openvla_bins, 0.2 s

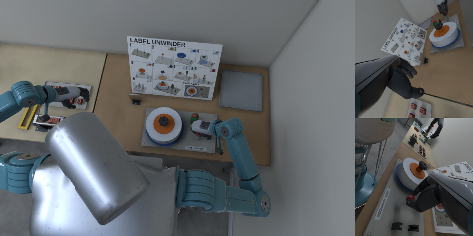R 95 70 1007, 0 32 95, -90 -42 14, 2, tips 17 36 123, 16 60 124, 6 45 63. L -413 -65 943, -1 31 95, -81 56 -19, 43, tips 15 -18 124, 21 -76 126, 4 -75 126. Base. Camera 1077, 0 -32 -95

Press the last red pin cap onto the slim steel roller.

128 128 129 128 128 128 0 128 128 128 128 128 128 128 128 128 128 128 128 128 128 128 112 128 128 128 128 128 128 128 128 128 128 128 128
